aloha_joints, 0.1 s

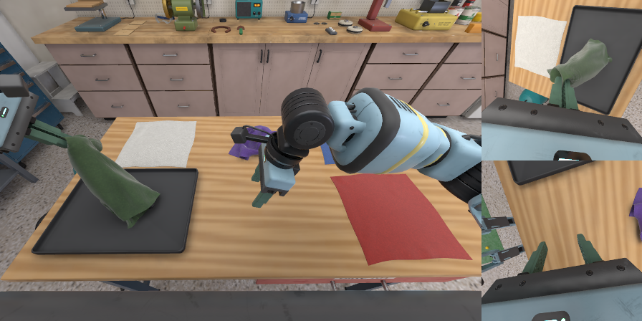R joints 99 30 -75 118 85 -86 -4, 401 -39 992, 1 28 -96, 100 -2 0, 59. L joints 92 80 -52 118 91 -83 -53, 463 379 1089, 39 -20 -90, -92 -3 -39, 3. Torso joints 449. Base. Head 0 49. Camera 167 0 1361, 66 0 -75, 0 -100 0
[1.613, 1.389, -0.909, 2.053, 1.596, -1.450, -0.932, 0.03, 1.732, 0.531, -1.315, 2.055, 1.490, -1.497, -0.063, 0.53, 0.449, 0.000, 0.000, 0.000, -0.001, 0.849]

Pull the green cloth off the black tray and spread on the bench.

[1.618, 1.395, -0.901, 2.059, 1.596, -1.446, -0.931, 0.00, 1.731, 0.531, -1.315, 2.055, 1.490, -1.497, -0.063, 0.53, 0.449, 0.000, 0.000, 0.000, -0.001, 0.849]
